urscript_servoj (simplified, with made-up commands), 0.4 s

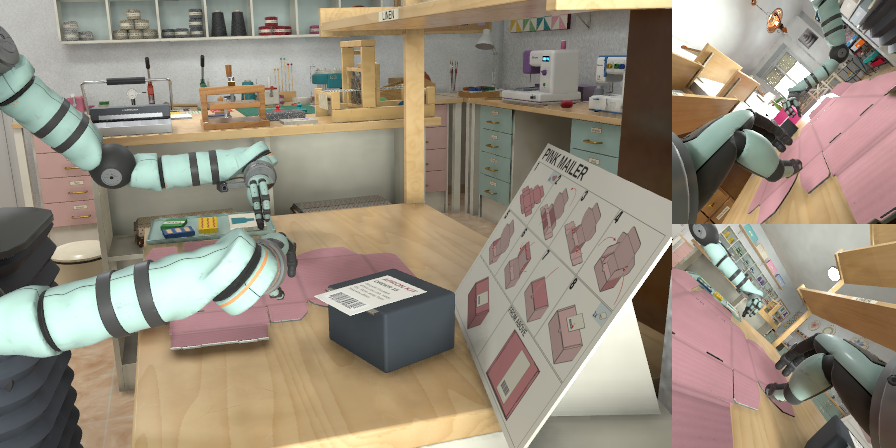R joints 25 15 11 83 109 -90 -46, 526 -169 842, 25 56 -79, 32 72 62, 22, tips 13 22 105, 18 56 105, 3 56 105. L joints 38 24 3 60 133 -112 -51, 522 176 842, 2 -62 -79, -2 79 -62, 22, tips 13 -23 104, 18 -57 105, 3 -57 105. Torso joints 242. Base. Camera 458 -1001 1142, 17 95 -26, 98 -18 -3
right: servoj([0.4359, 0.2637, 0.1897, 1.4514, 1.9093, -1.5755, -0.8045])
right: rq_move(186)
right: set_thumb([0.013, 0.022, 0.105])
right: set_index([0.018, 0.056, 0.105])
right: set_middle([0.003, 0.056, 0.105])
left: servoj([0.6641, 0.4128, 0.0458, 1.0532, 2.3207, -1.9568, -0.8964])
left: rq_move(186)
left: set_thumb([0.013, -0.023, 0.104])
left: set_index([0.018, -0.057, 0.105])
left: set_middle([0.003, -0.057, 0.105])
set_torso([0.242])
set_base([0.000, 0.000, 0.0000])

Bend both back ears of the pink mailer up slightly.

right: servoj([0.4438, 0.2628, 0.1883, 1.4200, 1.9198, -1.5847, -0.8291])
right: rq_move(187)
right: set_thumb([0.012, 0.023, 0.104])
left: servoj([0.6671, 0.4058, 0.0469, 1.0324, 2.3125, -1.9559, -0.9150])
left: set_thumb([0.013, -0.022, 0.104])
set_base([0.000, 0.000, -0.0004])
